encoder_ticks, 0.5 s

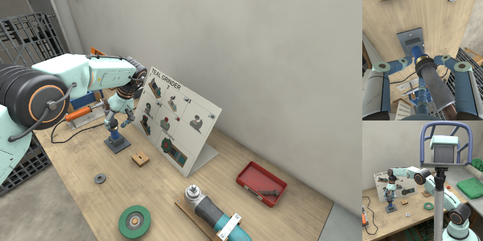R joints -24 52 53 19 78 -122, 507 342 128, -32 28 -91, -69 58 42, 53, tips 0 -33 146, 31 17 147, -31 17 147. Torso joints 249. Base. Camera 277 -270 664, 54 53 -66, 71 -70 1
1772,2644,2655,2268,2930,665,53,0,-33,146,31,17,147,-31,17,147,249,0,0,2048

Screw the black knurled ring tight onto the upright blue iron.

1762,2701,2539,2237,3028,583,24,0,-3,131,-9,-6,121,9,-6,121,249,0,0,2048
